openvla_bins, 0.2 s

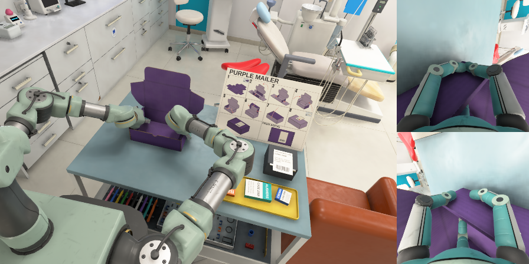R -51 -21 1124, 9 13 99, -70 72 -3, 31, tips 0 -23 146, 21 11 145, -20 11 146. L -273 -64 1160, 3 -3 100, -22 -98 -2, 4, tips 0 11 144, 5 2 139, -13 -5 143. Base. Camera 809, 9 -72 -69

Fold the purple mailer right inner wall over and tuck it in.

128 128 128 128 128 128 58 128 126 128 129 129 128 126 129 128 128 128 128 128 128 128 22 128 128 128 128 128 128 128 128 128 128 128 128
